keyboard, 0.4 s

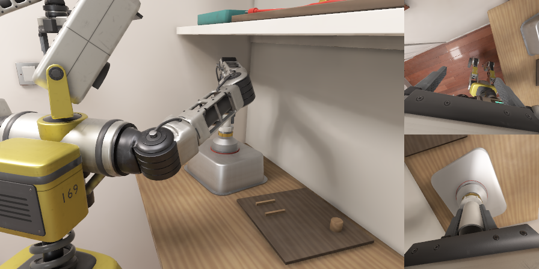R 96 312 1059, 0 100 0, -96 0 -28, 37. L -450 71 955, 0 100 0, 96 0 -26, 110. Base. Camera 1388, 0 33 94, 100 -1 0

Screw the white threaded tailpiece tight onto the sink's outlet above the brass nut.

R> e47 x6
